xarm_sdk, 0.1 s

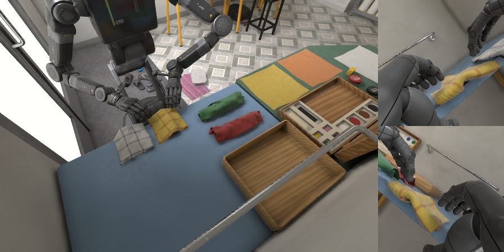R 411 -122 14, 68 35 -65, 57 30 76, 66, tips 15 6 124, 21 87 126, 4 87 126, -12 88 121, -26 87 109. L 416 2 15, 65 -40 -64, -55 34 -77, 66, tips 15 -6 124, 21 -87 126, 4 -87 125, -12 -87 122, -27 -87 109. Base. Camera 956 -213 663, -50 29 -82, 53 85 -2
right.set_servo_cartesian([411.0, -121.8, 14.0, 130.3, 0.1, 117.6])
right.set_gripper_position(584)
right.move_thumb(15.1, 6.4, 124.4)
right.move_index(21.1, 87.4, 125.7)
right.move_middle(3.7, 87.2, 125.7)
right.move_ring(-12.5, 87.8, 121.4)
right.move_little(-26.5, 87.1, 109.1)
left.set_servo_cartesian([416.1, 2.4, 15.0, -130.1, 0.1, -121.7])
left.set_gripper_position(581)
left.move_thumb(15.1, -6.5, 124.1)
left.move_index(21.4, -86.8, 125.6)
left.move_middle(4.2, -87.4, 125.2)
left.move_ring(-12.4, -87.5, 121.9)
left.move_little(-26.8, -87.5, 109.0)
base.move(0.0, 0.0, 0.0)

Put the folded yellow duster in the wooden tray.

right.set_servo_cartesian([417.1, -118.1, 14.7, 130.3, 0.1, 118.0])
right.set_gripper_position(583)
right.move_thumb(15.2, 6.8, 124.4)
right.move_index(21.0, 87.2, 125.6)
right.move_middle(3.7, 87.4, 125.7)
right.move_ring(-12.4, 88.0, 121.4)
right.move_little(-26.9, 87.5, 109.1)
left.set_servo_cartesian([417.7, 1.0, 14.9, -130.1, 0.0, -121.7])
left.move_thumb(15.2, -6.1, 124.1)
left.move_index(21.4, -86.5, 125.6)
left.move_middle(4.2, -87.6, 125.2)
left.move_ring(-12.4, -87.2, 122.0)
left.move_little(-27.1, -87.8, 109.0)
base.move(0.1, 0.0, 0.0)
